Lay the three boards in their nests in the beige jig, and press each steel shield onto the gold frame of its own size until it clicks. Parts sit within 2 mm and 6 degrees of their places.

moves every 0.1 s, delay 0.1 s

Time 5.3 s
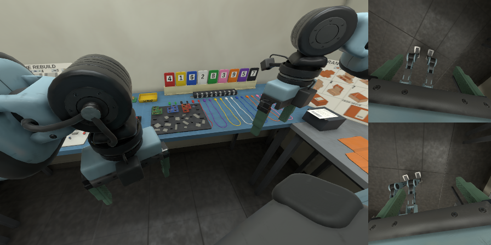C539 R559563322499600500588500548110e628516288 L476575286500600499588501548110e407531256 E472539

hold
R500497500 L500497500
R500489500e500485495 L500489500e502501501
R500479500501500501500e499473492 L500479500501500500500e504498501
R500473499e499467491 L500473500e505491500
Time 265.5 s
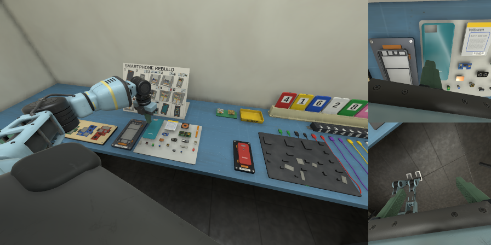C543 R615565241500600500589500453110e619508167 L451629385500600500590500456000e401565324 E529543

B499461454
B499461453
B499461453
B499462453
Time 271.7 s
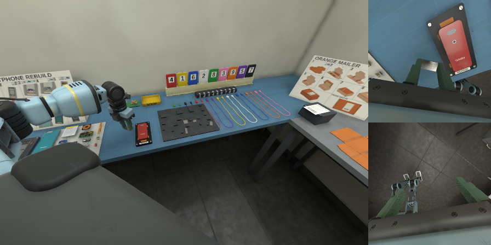C543 R615565241500600500589500453110e620508164 L425629374499600500592500461033e383560311 E529543

hold
hold
B500503502
B500506504
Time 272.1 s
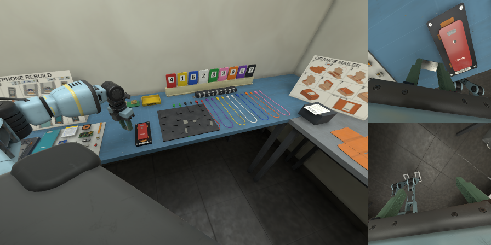C543 R615565241500600500589500453110e620508164 L425628374499600500592501461033e383560311 E529543

B500508506
B500510508
B500513510
B500516511
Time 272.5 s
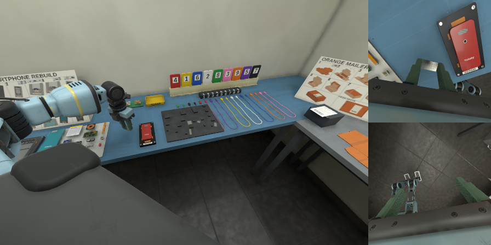C543 R615565241500600500589500453110e620508163 L425628374499600500592501461033e384560311 E529543

B499518513
B499520515
B499523517
B500525518
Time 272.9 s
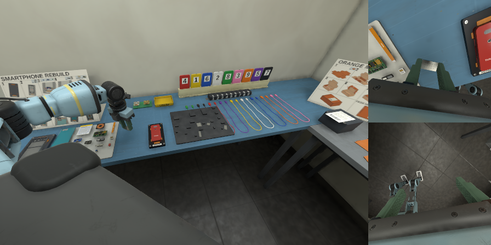C543 R615565241500600500589500453110e621508162 L425628374499600500592501461033e385560311 E529543

B500527520
B499529521
B499530522
B499532524
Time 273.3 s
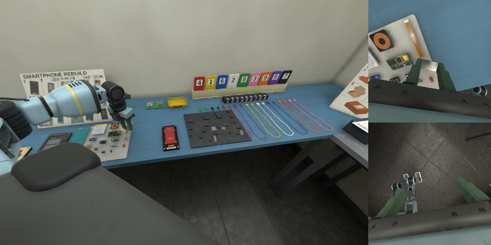C543 R615565241500600500589500453110e621508162 L425629374499600500592501461033e385560311 E529543

B499534525
B499535526
B499536527
B499537528
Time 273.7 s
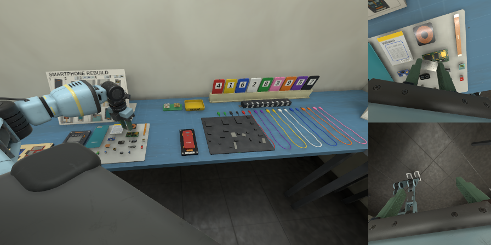C543 R615565241500600500589500453110e621508161 L425629374499600500592501461033e386560311 E529543

B499539528
B499539529
B498540529
B498540529
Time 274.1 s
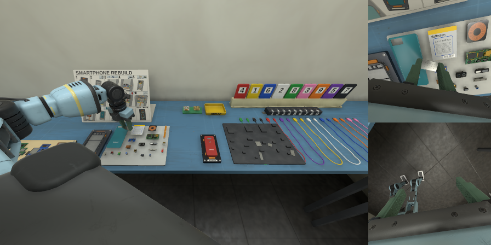C543 R615565241500600500589500453110e621508161 L425629374499600500592501461033e386560311 E529543

B499540530
B499540530
B499540530
B498540529
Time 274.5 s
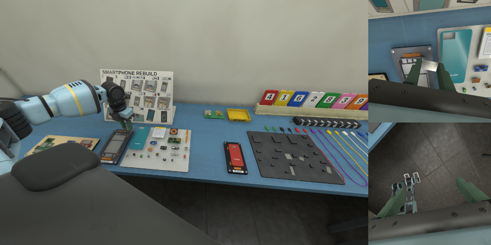C543 R615565241500600500589500453110e621508161 L425628374499600500592501461033e386560311 E529543

B498539529
B499538528
B499537528
B499536527
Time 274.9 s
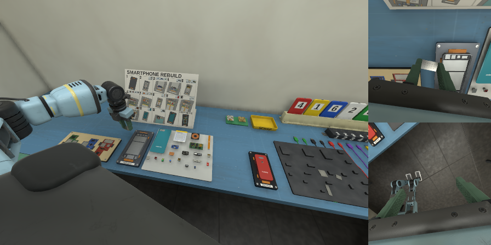C543 R615565241500600500589500453110e621508162 L425628374499600500592501461033e386560311 E529543

B499535526
B499534525
B499532523
L500500500 B499531522
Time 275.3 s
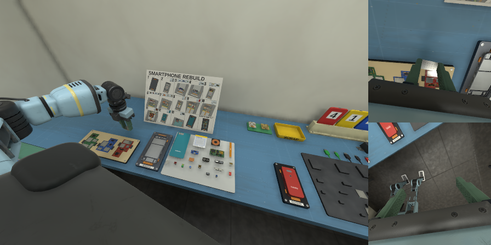C543 R615565241500600500589500453110e621508162 L425629374499600500592501461033e386560311 E529543

B499529521
B499527520
B500524518
B500522517
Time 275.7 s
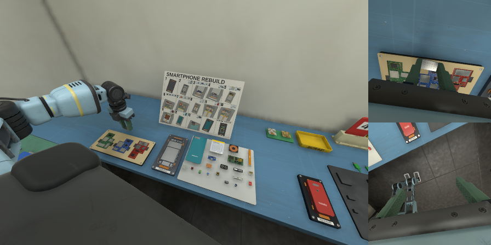C543 R615565241500600500589500453110e621508162 L425629374499600500592500461033e385560311 E529543

B500520515
B500518513
B500516512
B499513510
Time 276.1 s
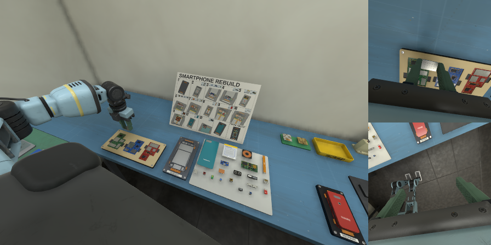C543 R615565241500600500589500453110e621508163 L425629374499600500592501461033e385560311 E529543

B499510508
B500508505
B500505504
B500503502
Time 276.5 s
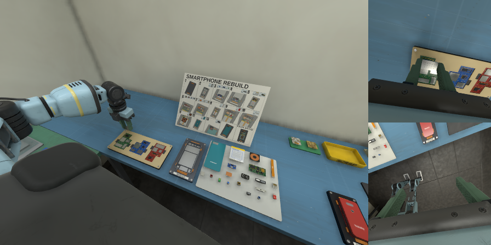C543 R615565241500600500589500453110e620508164 L425628374499600500592501461033e384560311 E529543

hold
hold
hold
hold
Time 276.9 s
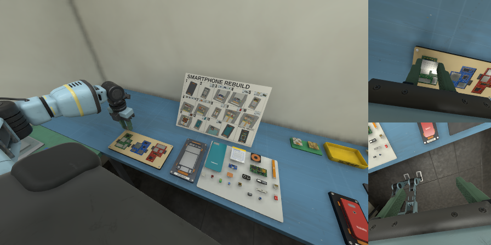C543 R615565241500600500589500453110e620508164 L425628374499600500592501461033e383560311 E529543

hold
L499507498
L498515495
L497520493500499500500
L498520493
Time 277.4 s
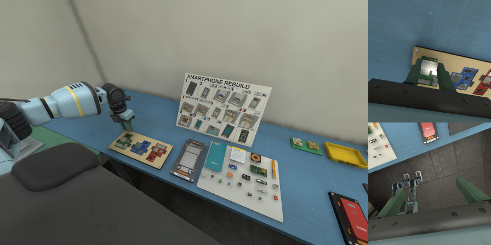C543 R615565241500600500589500453110e620508164 L425632373499600500592501461033e383560311 E529543

L498515494
L499509497
hold
L500501499499500500500
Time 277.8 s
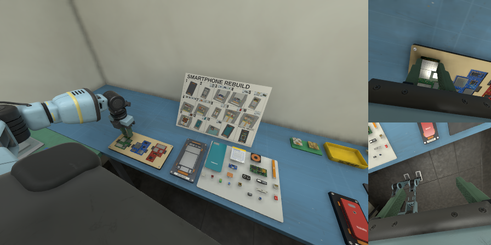C543 R615565241500600500589500453110e620508164 L424638370499600500593501462033e382561310 E529543

hold
hold
hold
L500502500
L500504500
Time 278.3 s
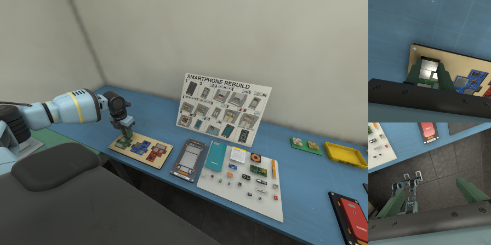C543 R615565241500600500589500453110e620508164 L424638370499600499593500462033e382561310 E529543

L500504500
hold
hold
L500500500500500500510
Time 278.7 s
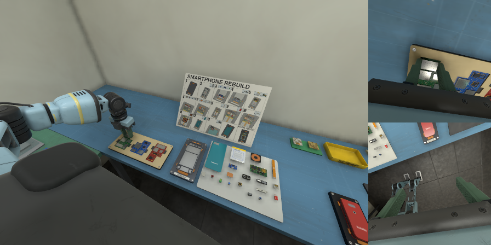C543 R615565241500600500589500453110e620508164 L424639370499600499593500462033e383562310 E529543

L500500500500500500504
hold
hold
L499499500
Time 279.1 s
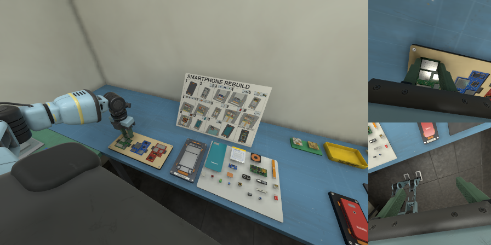C543 R615565241500600500589500453110e620508164 L424639370500600499593500462037e383562310 E529543

L499497500
L500496500
hold
L500499500
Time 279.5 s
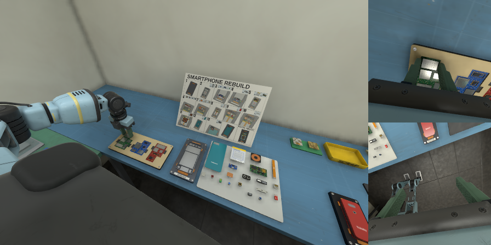C543 R615565241500600500589500453110e620508164 L424639370499600499593500462037e382562310 E529543

hold
hold
L500500500500500500474
hold
hold
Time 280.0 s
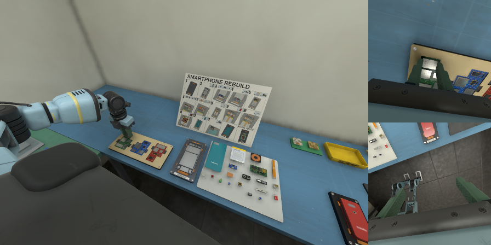C543 R615565241500600500589500453110e620508164 L424638370499600499593500462022e382561310 E529543

hold
L500502500
L500505500
L500509499
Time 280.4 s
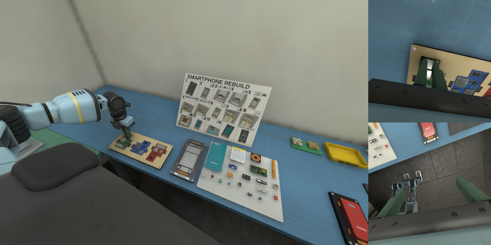C543 R615565241500600500589500453110e620508164 L424639370499600499593500462011e382562310 E529543

L500513499
L500516499
hold
L500509499
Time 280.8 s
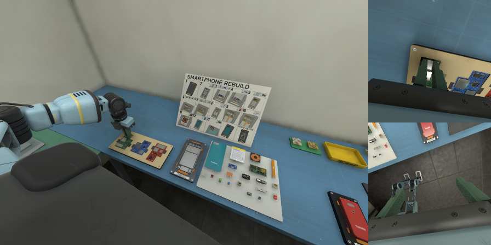C543 R615566241500600501589500453110e620508165 L424640371500600500593500462011e382562311 E529543

L500499499
L501484501
L503467504
L503467505
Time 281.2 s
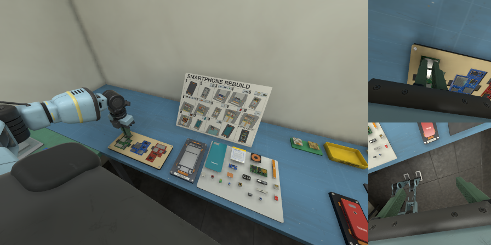C543 R615565241500600500589500453110e620508163 L424635370500600499593500462011e382561309 E529543

L501484502
hold
hold
hold
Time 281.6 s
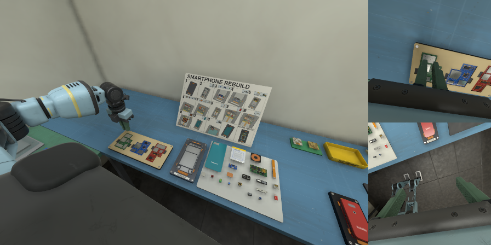C543 R615565241500600500589500453110e620508164 L425629371499600499593500462011e382559310 E529543

L500500500
B500498499
B500495498
B501493496
B501491495
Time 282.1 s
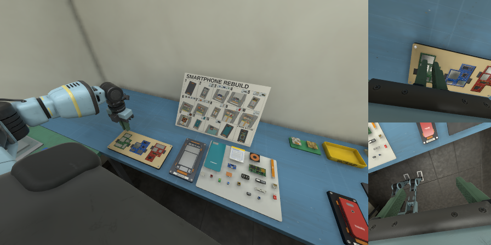C543 R615565241500600500588500453110e620508164 L425629372500600499593500462011e382559310 E529543

B501488494
B501486493
B502484492
B502482491
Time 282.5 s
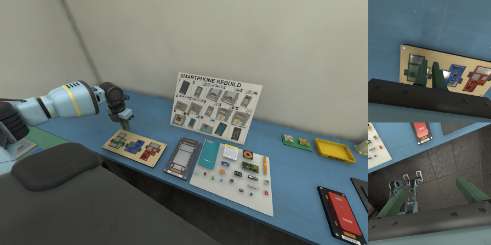C543 R615565241500600500589500453110e620508164 L425629372500600499593500462011e381559310 E529543

B502479490
B502477488
B502476487
B502474487
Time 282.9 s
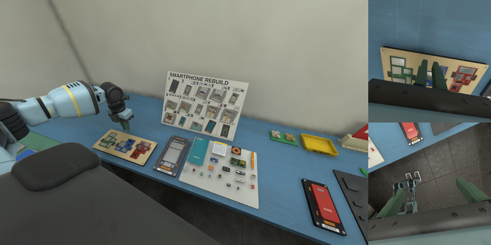C543 R615565241500600500589500453110e619508165 L425629372499600499593500462011e380559310 E529543

B502472486
B502470485
B503469484
B503467483
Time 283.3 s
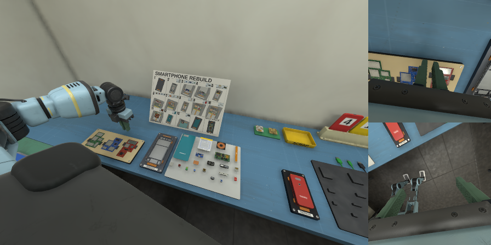C543 R615565241500600500589500453110e619508165 L425629372499600499593500462011e380559310 E529543

B503466483
B503465482
B503464482
B503463481
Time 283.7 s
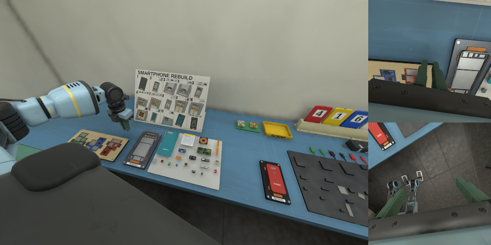C543 R615565241500600500589500453110e619508165 L425629372499600499593500462011e379559310 E529543

B503462480
B503461480
B503460480
B503460480
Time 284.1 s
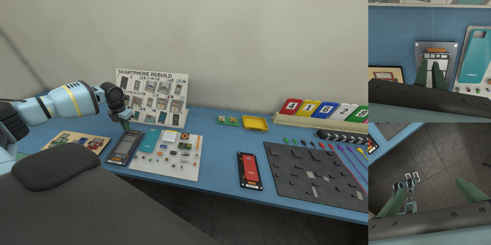C543 R615565241500600500589500453110e618508165 L425629372499600499593500462011e379559310 E529543

B503460480
B503459479
B503459479
B503460479
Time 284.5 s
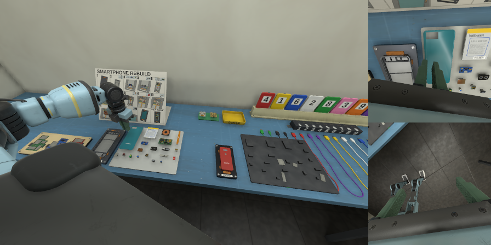C543 R615565241500600500589500453110e618508165 L425629372499600499593500462011e379559310 E529543

B503460480
B503460480
B504461480
B504461480
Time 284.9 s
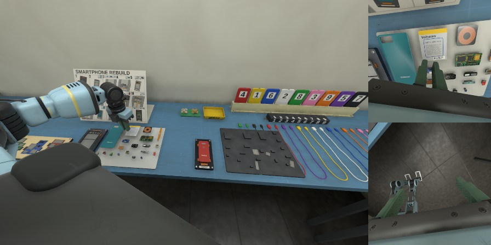C543 R615565241500600500589500453110e618508165 L425629372499600499593500462011e379559310 E529543

B503462481
B503463481
B503464482
B503465482
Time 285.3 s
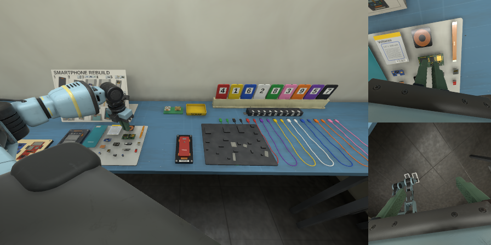C543 R615565241500600500589500453110e618508165 L425629372499600499593500462011e379560310 E529543

B502467483
B502468484
B502470485
B503471485
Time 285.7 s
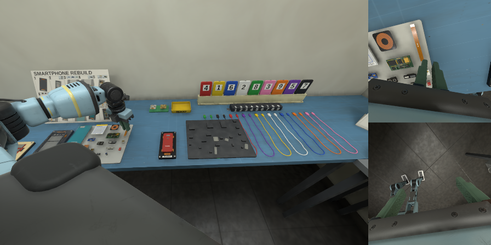C543 R615565241500600500589500453110e619508165 L425629372499600499593500462011e380560310 E529543

B503473486
B502475487
B502477488
B502479489
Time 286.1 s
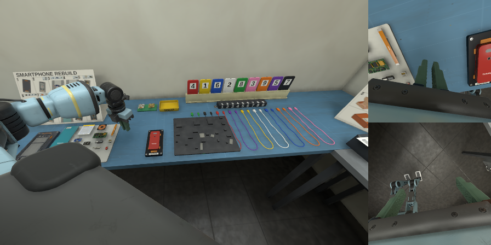C543 R615565241500600500589500453110e619508165 L425629371499600499593500462011e380559310 E529543

B502480490
B501483491
B501485493
B501487494
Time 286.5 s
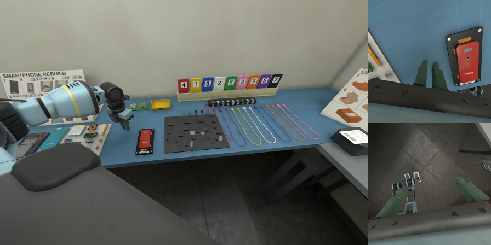C543 R614565241500600500589500453110e619508164 L425629372499600499593500462011e381559310 E529543

B501489495
B501492496
B501495497
B500497498
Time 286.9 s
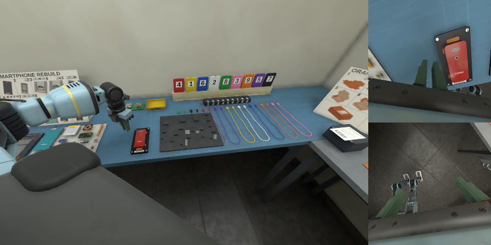C543 R615565241500600500589500453110e619508164 L425629372499600499593500462011e381559310 E529543

hold
hold
hold
hold
L510501501500507500526
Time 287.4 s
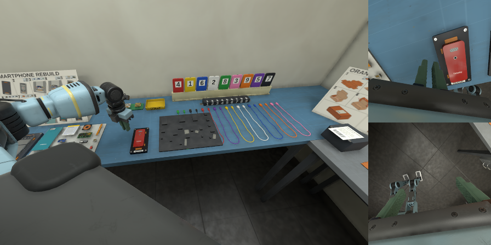C543 R615565241500600500589500453110e620508164 L425629372499600499593500462011e382559310 E529543

L522501502500514500500
L535502503500517500500
L544502504500517500500
L549503505500517500500
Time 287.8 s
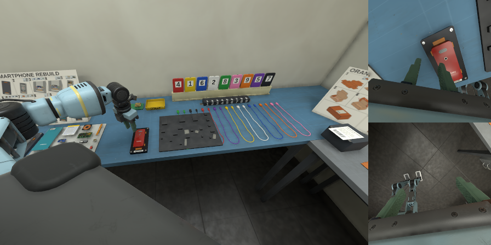C543 R615565241500600500589500453110e620508164 L433629372499600499585500447037e386562313 E529543

L550503505500516500500
L551503505500516500500
L551503505500517500500
L551503505501517500500e538506517
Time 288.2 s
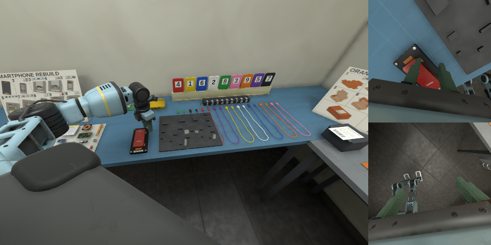C543 R615565241500600500589500453110e620508164 L455630375499600499569500428037e400568322 E529543

L551503504500516500500
L551502505500516500500
L551503504500517500500
L551504504500517499500
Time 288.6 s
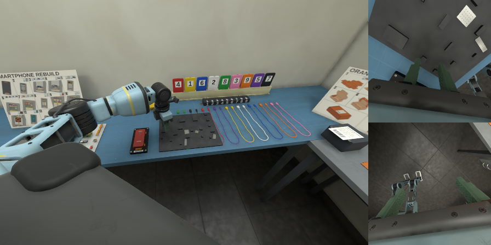C543 R615565241500600500589500453110e620508164 L477632377499600499549500413037e418571329 E529543

L549506505501517499500
L541509504501516500500
L531511503500516500500
L519509502500512500500
